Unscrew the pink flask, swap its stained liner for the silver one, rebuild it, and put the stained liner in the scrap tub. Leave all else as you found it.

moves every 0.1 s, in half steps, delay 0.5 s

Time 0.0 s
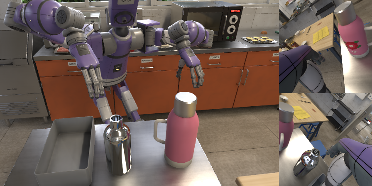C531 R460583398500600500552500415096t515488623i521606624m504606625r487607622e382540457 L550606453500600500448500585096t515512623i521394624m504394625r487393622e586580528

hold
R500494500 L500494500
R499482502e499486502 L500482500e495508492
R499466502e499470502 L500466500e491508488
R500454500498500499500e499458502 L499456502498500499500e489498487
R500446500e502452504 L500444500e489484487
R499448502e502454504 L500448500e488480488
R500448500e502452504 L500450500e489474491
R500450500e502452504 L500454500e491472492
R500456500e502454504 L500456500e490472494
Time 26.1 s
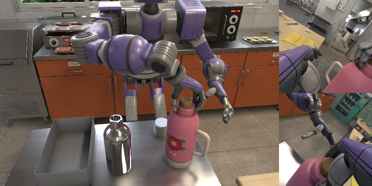C531 R537601394500600500593500537056t515510624i521581625m504581625r487573621e453559420 L562617412428547449442500581096t515530612i521377612m504376613r488375610e602618526

R500498500t500499500i500502500m500502500r500502500
R500496500t500499500i500502500m500503500r500503500
R501496498t500498500i500503500m500503500r500504500
R499498497500518500500t500493500i500507500m500508500r500512500
R499500497500558500500t500490500i500511500m500511500r500519500
R498500499500590500500t500493500r500517500e433472511
R499500502500598500500
R501498503500594500500
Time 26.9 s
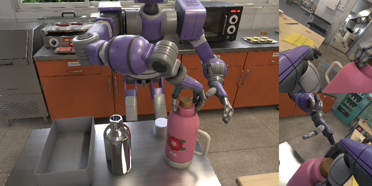C531 R537601394500600500593500538061t515507624i521583625m504583625r487575621e454560420 L562617412428547449442500581096t515530612i521377612m504376613r488375610e602618526

R502500501500594500500e486474504
R502498501501594498500
R502500501501598498500
R503500499500608500500
R501500498497612501500e576482489
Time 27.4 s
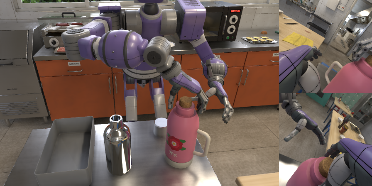C531 R537601394499600500599501487082t515498624i521595625m504595625r487595622e444555422 L562616412428547449442500581096t515530612i521377612m504376613r488375610e602617526

R501500498497616501500
R501500498500614500500e598492495
R500502500502614501500
R500500500501614503500e608478510
R501502503501616503500e610470519
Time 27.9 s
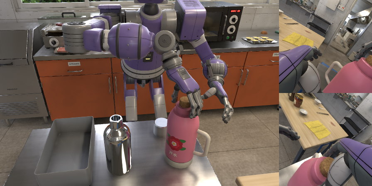C531 R537601394500600501555501417082t515498624i521595625m504595625r487595622e448550421 L562617412428547449442500581096t515530612i521377612m504376613r488375610e602618526

R500498500499594502500
R499498502499552502500
hold
R500500500500502500500
hold
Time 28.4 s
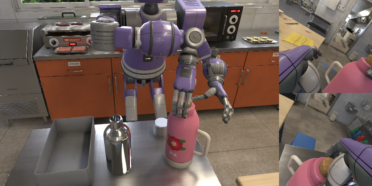C531 R537601394501600501458501409082t515498624i521595625m504595625r487595621e472547421 L562617412428547449442500581096t515530612i521377612m504376613r488375610e602618526

hold
R500502500t500505500i500494500m500495500r500495500
R500504500t500511500i500488500m500489500r500489500
Rt500512500i500487500m500488500r500488500
Rt500512500i500487500m500488500r500488500
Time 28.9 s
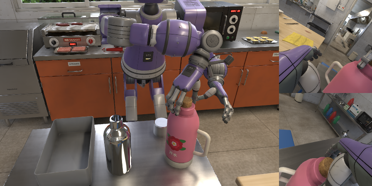C531 R537601394500600500424500435082t515498624i521595625m504595625r487595621e483545423 L562617412428547449442500581096t515530612i521377612m504376613r488375610e602618526

Rt500511500i500499500m500488500r500488500
Rt501500500i500499500m500501500r500495500
R501504503t501509500i500495500m500500499
R501506503500492500500t501516498i499489499m500497498e496492500
R500506500500454500500t501521498i499486499m500493499e467466497
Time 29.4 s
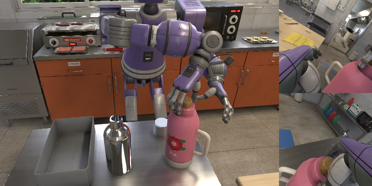C531 R537601394500600500424500435064t515507624i521585625m504586625r487586622e483546423 L562617412428547449442500581096t515530612i521377612m504376613r488375610e602618526

R500504500503412499500
R499504502503388499500t500520497i500484498m501491499r500498500
R499504502502382501500
R501504503500384500500e397498497
R501506503501384498500
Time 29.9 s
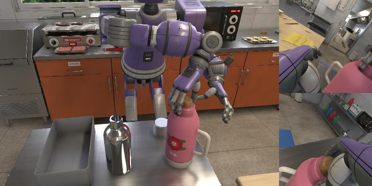C531 R537601394500600500425500434058t515511624i521584625m504584625r487578622e483545423 L562617412428547449442500581096t515530612i521377612m504376613r488375610e602618526

R501506503503384499500
R497506501502384501500e416520508
R497506501501394498500
R497506501501404498500
R497506501501414498500e483524501
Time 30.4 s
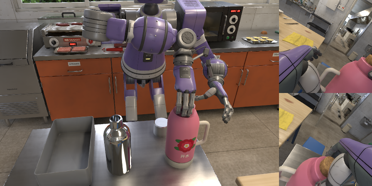C531 R537601394499600500504500400056t515511624i521583625m504583625r487576622e461540421 L562617412428547449442500581096t515530612i521377612m504376613r488375610e602618526

R498506499500414500500
R499506497500414500500t499521497i500485499e517568491
R499506497500404500500e539596488
R498506499502394501500
R500506500503414499500
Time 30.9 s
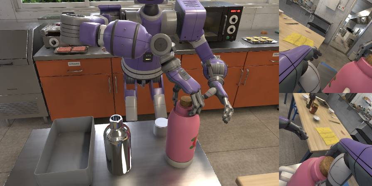C531 R537601394500600500584500445056t515511624i521583625m504582625r487576622e444544423 L562617412428547449442500581096t515530612i521377612m504376613r488375610e602618526

R500506500501456498500
R500506500500486500500
hold
hold
Ri499487499m500494499
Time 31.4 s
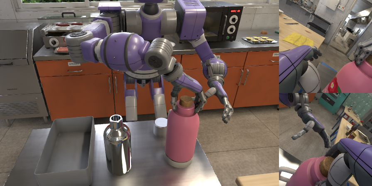C531 R537601394500600500597501522056t515511624i522582625m504582625r487576622e450559421 L562617412428547449442500581096t515530612i521377612m504376613r488375610e602617526

Rt500510500i500494500m500497500
R500504500t500499500i500501500m500500501
R500498500m500501500r500501500
R498494499t500499500i500502500m500502500r500502500
R500494500t500499500i500502500m500502499r500503500
R500496500500508500500t500497500i500503500m500503500r500504500
R501500498499544502500t500492500i500508500m500508500r500514500
R499500497499582502500t501490500i500510500m500510500r500517500
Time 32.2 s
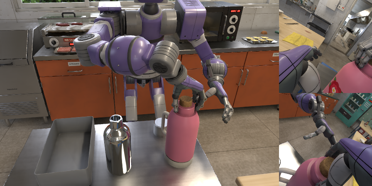C531 R537601394500600500591500541058t514510624i522583625m504582625r487576622e455560420 L562617412428547449442500581096t515530612i521377612m504376613r488375610e602617526

R499498502500598500500t501493500i499508500
R501498503499594497500
R502500501501594498500
R500500500501594498500m500501500
R500500500500596500500
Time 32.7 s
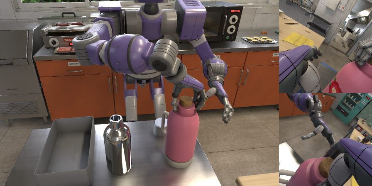C531 R537600394499600500595501530067t514505624i522587625m504587625r487582622e453560421 L562617412428547449442500581096t515530612i521377612m504376613r488375610e602617526

R502500501500602500500
R503500499500612500500
R503500499500618500500
R501500498499616502500e597488493
R500500500499618502500
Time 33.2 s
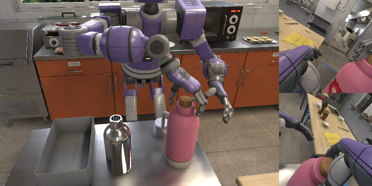C531 R537600394499600500586501448082t515498624i521595625m504595625r487596622e443552422 L562617412428547449442500581096t515530612i521377612m504376613r488375610e602617526

R500500500499616502500e610474507
R499502502501616503500e609464516
R500498500499608502500
R501498503499570502500
R501500503502528501500
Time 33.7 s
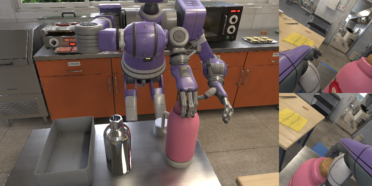C531 R537600394500600501507501400082t515498624i521595625m504595625r487596622e459550420 L562617412428547449442500581096t515530612i521377612m504376613r488375610e602617526

hold
R500502500
hold
Rt500503500i500497500m500497500r500497500
R500502500t500509500i500492500m500491500r500492500
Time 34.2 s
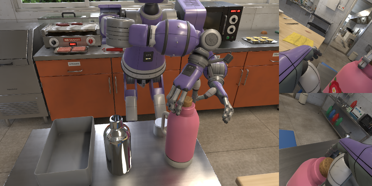C531 R537600394500600500425500433082t515498624i521595625m504595625r487596622e482546423 L562617412428547449442500581096t515530612i521377612m504376613r488375610e602618526

Rt500513500i500488500m500488500r500488500
R500502500t500512500i500488500m500488500r500488500
Rt500511500i500488500m500488500r500488500
Rt500499500i501500500m500495500
R499502502t500508500i500497500m500499500r500498500
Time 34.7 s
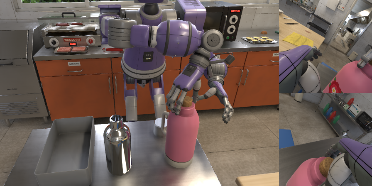C531 R537600394500600500424500435081t515499624i521595625m504595625r487595622e483547423 L562617412428547449442500581096t515530612i521377612m504376613r488375610e602618526

R499504502t501517498i500493499m500499499
R500506500500492500500t501524497i499488499m500496499e496490500
R500506500500454500500t501521497m500494499e465470496
R498506499500414500500t501522497i499485499m500491499r500498500e431460491
R498506499501390498500i500485499
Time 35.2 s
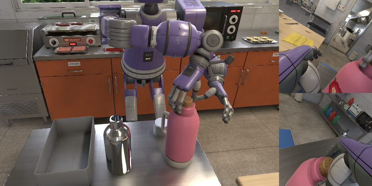C531 R537600394500600500424500435058t515509624i521583626m504582626r487578622e483547423 L562617412428547449442500581096t515530612i521377612m504376613r488375610e602618526

R498506499501382498500m501492499
R500506500500384500500
R500506500500382500500
R500506500502384501500
R500508500503384499500e418520509
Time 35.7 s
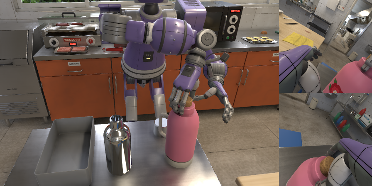C531 R537601394500600500446500416056t515512624i520584625m503583625r487579622e477542422 L562616412428547449442500581096t515530612i521377612m504376613r488375610e602617526

R500508500501394498500e444518509
R500508500501402498500
R502508501501408498500
R502508501501412498500
R503508499500410500500e521564492
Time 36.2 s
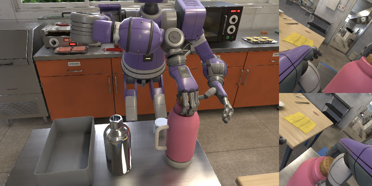C531 R537601394499600500544501410056t516512624i521583625m504582625r487577622e451543422 L562617412428547449442500581096t515530612i521377612m504376613r488375610e602617526

R500508500502400501500e546576490
R500508500502394501500e572556489
R501508503503422499500
R501508503501464498500
hold
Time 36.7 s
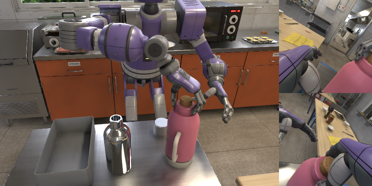C531 R537600394500600500596500473056t515512624i521583625m504582625r487577622e443549423 L562617412428547449442500581096t515530612i521377612m504376613r488375610e602617526

hold
hold
Rt500519498i500488499m501494499
R499506502t500508500i500495500m500497500
R499500502t500499500i500501500m500501500
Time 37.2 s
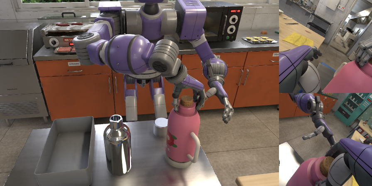C531 R537600394501600500591499540056t515512624i521583625m504582625r487577622e455559420 L562617412428547449442500581096t515530612i521377612m504376613r488375610e602617526

R500496500m500501500r500501500
R503496499t501499500i500502500m500502500r500503500
R503496499500506500500t501498500i500502500m500502500r500504500
R503498499499542502500t500495500i500504500m500504500r500506500
R501500498499582502500t500489500i500509500m500509500r500515500e440476506
R500500500500598500500t500489500i500509500m500509500r500515500
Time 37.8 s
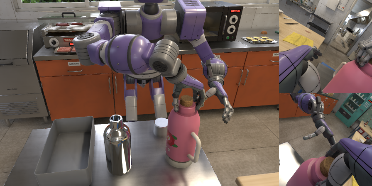C531 R537600394500600500591500541058t514511624i521584625m504583625r487577622e455559420 L562617412428547449442500581096t515530612i521377612m504376613r488375610e602617526

R499498502501596498500t500493500i500506500m500507500
R501498503501592498500t500498500
R502500501500592500500
R502500501500592500500
R500500500500602500500
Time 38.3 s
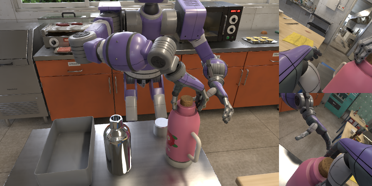C531 R537600394499600500599501513069t515504624i521589626m504588625r487585622e449557421 L562617412428547449442500581096t515530612i521377612m504376613r488375610e602617526

R501500498498610499500
R503500499498616499500
R501500498500616500500
R501500498500618500500e606498498
R500500500501614503500e608490506
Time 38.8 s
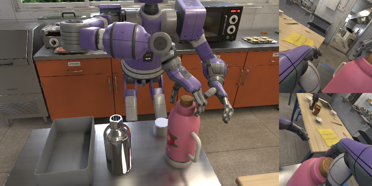C531 R537600394499600501577501436083t515498624i521595626m504595625r487596622e444548422 L562617412428547449442500581096t515530612i521377612m504376613r488375610e602618526

R499500502501616503500e610484514
R501500503501614503500
R501500503501578503500
R501502503502530501500
hold
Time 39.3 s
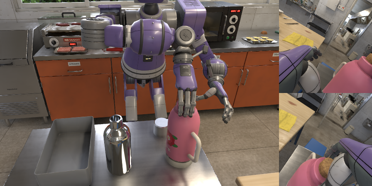C531 R537600394501600500488500401083t515498624i521595626m504595625r487596622e464546420 L562617412428547449442500581096t515530612i521377612m504376613r488375610e602618526

hold
R500502500t500502500i500498500m500498500r500498500
R502504501t500507500i500493500m500492500r500492500
Rt500511500i500489500m500488500r500488500
Rt500511500i500489500m500488500r500488500
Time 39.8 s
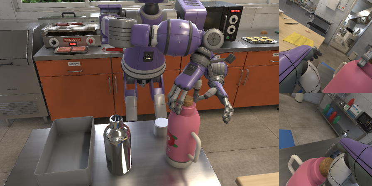C531 R538599394500600500424500435083t515498624i521595626m504595625r487596622e483546423 L562617412428547449442500581096t515530612i521377612m504376613r488375610e602617526

Rt500511500i500489500m500488500r500488500
Rt500510500i500501500m500499500r500488500
R498504499t500502500i500499500m500499500r500497500
R497506501500492500500t501510499i500495499m500498499e494490499
R497506501500456500500t501516498i500487499m501492498e465466496
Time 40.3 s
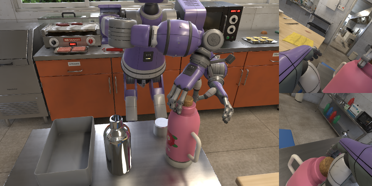C531 R538600394500600500424500435070t515504625i521589626m504588625r487589622e483547423 L562617412428547449442500581096t515530612i521377612m504376613r488375610e602617526

R498504499500414500500t501520498i500487499
R498502499500390500500t500522497i500485499m501491499r500499500
R498502499501382498500m500491499r500497500
R500504500501384498500
R499504502500386500500i499486499e397512502
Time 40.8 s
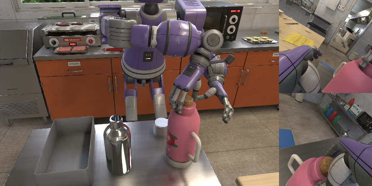C531 R537600394500600500425500434059t515510625i521585625m504583625r487577622e483546423 L562617412428547449442500581096t515530612i521377612m504376613r488375610e602618526

R499504502500384500500
R499504502501386498500e422514510
R497504501501396498500
R498504499501404498500
R498506499501410498500t498521497m501491499
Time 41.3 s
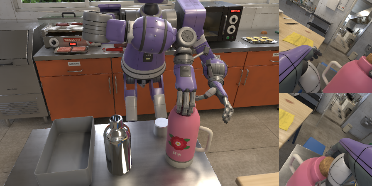C531 R537600394500600501505501400056t516511624i522583625m504582625r487576622e461542421 L562617412428547449442500581096t515530612i521377612m504376613r488375610e602618526

R499506497500412500500
R499504497500412500500e521560492
R499506497502402501500e548572489
R499506497503394499500
R500506500503422499500
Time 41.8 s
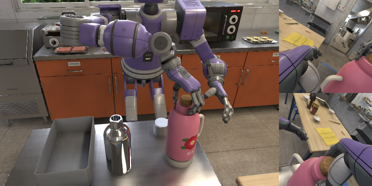C531 R537600395499600500584500446056t516511624i521583625m503582625r487575622e443545423 L562617412428547449442500581096t515530612i521377612m504376613r488375610e602618526

R502506501501462498500
hold
hold
R500506500501500503500t500519498i499489499m501493499
R500504500t500508500i500495500m500497500
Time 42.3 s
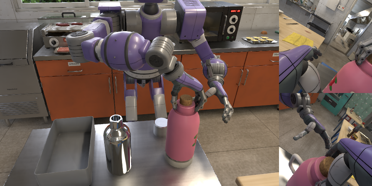C531 R537600394500600500597500526056t516511624i521583625m504582625r487575622e451558421 L562616412428547449442500581096t515530612i521377612m504376613r488375610e602617526

R500498500t500499500i500501500m500501500
R500494500t500499500r500501500
R501494498t500499500i500502500m500502500r500503500
R501494498500508500500t500498500i500502500m500502500r500504500
R500498500500544500500t500496500i500504500m500505500r500506500
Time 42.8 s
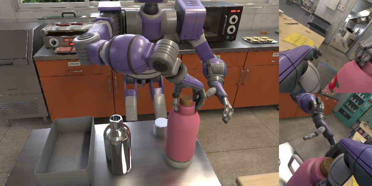C531 R537600394500600500591500541056t515510624i521582625m504581625r487575622e455560420 L562617412428547449442500581096t515530612i521377612m504376613r488375610e602617526

R500500500500582500500t500490500i500509500m500510500r500515500e435478508
R497500501500598500500i500509500m500510500r500516500
R499498502500594500500
R502500501500594500500t500498500
R502500501501592498500e496474502
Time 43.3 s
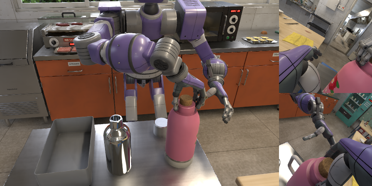C531 R537599394500600500592500539062t515508624i521585626m504584626r487578622e455559420 L562617412428547449442500581096t515530612i521377612m504376613r488375610e602617526

R502500501499594497500r500501500
R500500500498600499500
R501500498500610500500
R503498499500616500500e588482489
R503498499500618500500
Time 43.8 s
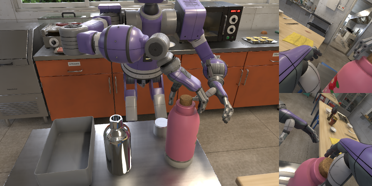C531 R537599394499600500593501464082t515498624i521595626m504595626r487595622e443551422 L562617412428547449442500581096t515530612i521377612m504376613r488375610e602618526

R501500498499618502500
R500502500501616503500e611494505
R499502502501616503500e606466517
R499498502501612503500e601468522
R499498502501574503500
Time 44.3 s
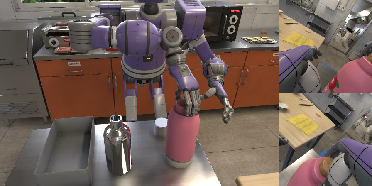C531 R537599394500600501529501404082t515498624i521595626m504595626r487596622e454547421 L562617412428547449442500581096t515530612i521377612m504376613r488375610e602617526

R502500501500532500500
R500502500500506500500
hold
hold
R500502500t500502500i500498500m500498500r500498500
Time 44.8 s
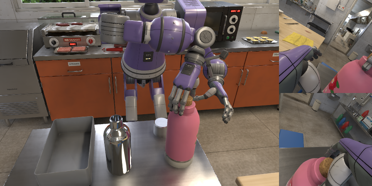C531 R537599394500600500434500425082t515498625i521595626m504595626r487596622e480542423 L562617412428547449442500581096t515530612i521377612m504376613r488375610e602618526

Rt500507500i500493500m500493500r500493500
Rt500511500i500489500m500488500r500488500
Rt500511500i500489500m500488500r500488500
Rt500511500i500489500m500488500r500488500
Rt500510500i500497500m500488500r500488500
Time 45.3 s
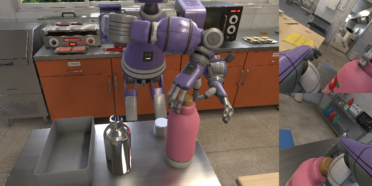C531 R537599394500600500424500435082t515498625i521595626m504595626r487596622e483543424 L562617412428547449442500581096t515530612i521377612m504376613r488375610e602617526

Rt501506500i499497500m500498499r500496500
R502502501t502525497i499487499m501494498
R499504502t503541489i499477496m501489496
R499506502500492500500t504545486i499473494m501485496
R498506499500454500500t504546485i499470493m500482496r500499500e465472496
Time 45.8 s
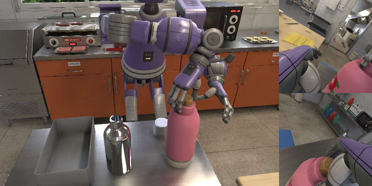C531 R537599394500600500424500435058t515509625i521583626m504582626r487582622e483543424 L562617412428547449442500581096t515530612i521377612m504376613r488375610e602617526

R498506499500414500500r500497500
R498506499500390500500
R498506499502386501500
R500506500502386501500e394504495
R500508500500384500500
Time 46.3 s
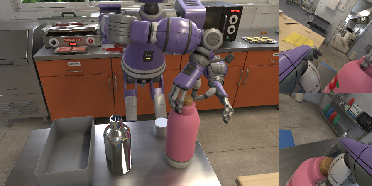C531 R537600394500600500425500434055t515513624i521583626m504582625r487578622e483543423 L562617412428547449442500581096t515530612i521377612m504376613r488375610e602617526

R500508500501382498500e404516506
R499508502501386498500e420518509
R499508502500394500500
R499508502500404500500
R500508500500410500500
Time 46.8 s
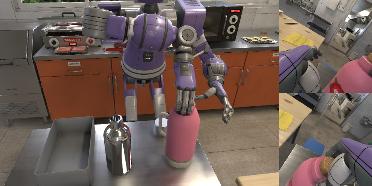C531 R537599394500600500504500400054t515513624i521583625m503582625r487575622e461539422 L562617412428547449442500581096t515530612i521377612m504376613r488375610e602617526

R500508500501410498500t502545486m502482496
R500508500503408499500e517574491
R500508500502402501500e548576486
R499510502502396501500e567556489
R501508503501420498500
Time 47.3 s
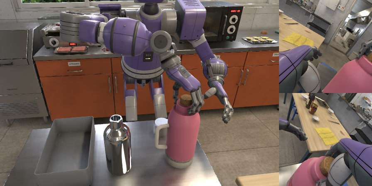C531 R537599394499600500584500445054t516513624i521583625m502582625r487575622e444543423 L562617412428547449442500581096t515530612i521377612m504376613r488375610e602617526

R501508503501460498500
hold
hold
R499496502
R499484502
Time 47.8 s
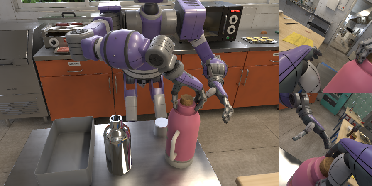C531 R537599394499600500597501524054t515513625i521583625m503582625r487575622e451557421 L562617412428547449442500581096t515530612i521377612m504376613r488375610e602618526

R500472500
R500468500
R500476500
hold
hold
